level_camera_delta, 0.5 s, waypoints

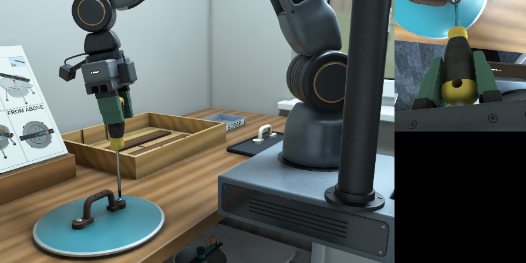R -152 161 754, 17 99 -4, 26 -1 97, 32. Base. Camera 368, 0 25 97, 100 1 0

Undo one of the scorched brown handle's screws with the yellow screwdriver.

R498499496498622501490 B500500500
